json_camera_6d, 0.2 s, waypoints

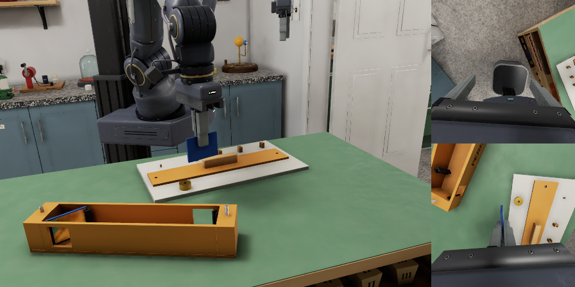R -29 -9 747, 6 94 34, -52 -27 81, 3. L 239 -372 1256, 5 94 34, -27 34 -90, 110. Base. Camera 379, -5 -94 -34
{"right": {"position": [-0.029, -0.009, 0.747], "rotation": [-0.853, 0.223, -0.472, -0.519, -0.267, 0.812], "gripper": 0.003}, "left": {"position": [0.239, -0.372, 1.256], "rotation": [0.961, 0.048, -0.274, -0.274, 0.339, -0.900], "gripper": 0.110}, "base": [0.000, 0.000, 0.000]}

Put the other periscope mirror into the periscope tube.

{"right": {"position": [-0.029, 0.014, 0.688], "rotation": [-0.829, 0.232, -0.509, -0.556, -0.251, 0.792], "gripper": 0.000}, "left": {"position": [0.239, -0.372, 1.256], "rotation": [0.960, 0.048, -0.274, -0.274, 0.338, -0.900], "gripper": 0.110}, "base": [0.000, 0.000, 0.001]}
